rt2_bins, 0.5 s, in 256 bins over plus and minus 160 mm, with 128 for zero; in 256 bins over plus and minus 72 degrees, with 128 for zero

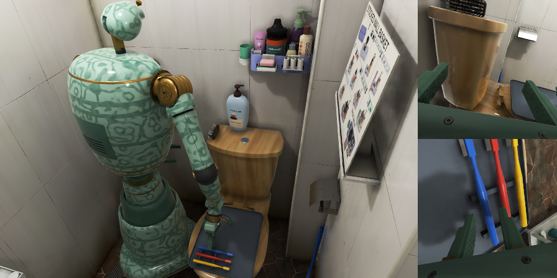R -6 -385 42, -48 -15 -87, -83 -25 50, 32. L 262 5 236, 46 -89 0, -89 -46 -2, 106. Base. Camera -608 -885 1228, 64 49 -60, 56 -83 -7

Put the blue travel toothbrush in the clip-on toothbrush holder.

0 123 126 118 128 128 128 181 128 128 128 128 128 128 9 128 128 128
